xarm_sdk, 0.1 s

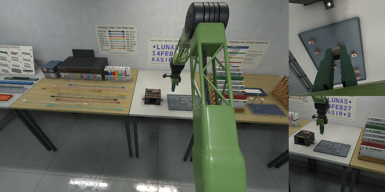R 922 33 109, 0 -1 -100, 100 0 0, 13. Base. Camera 25 201 794, 76 5 -64, 7 -100 0
arm.set_servo_cartesian([921.7, 32.7, 108.6, -179.8, 0.5, 90.3])
arm.set_gripper_position(104)
base.move(0.0, 0.0, 0.0)

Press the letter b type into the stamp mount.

arm.set_servo_cartesian([921.7, 88.8, 117.6, -179.8, 0.3, 90.3])
arm.set_gripper_position(0)
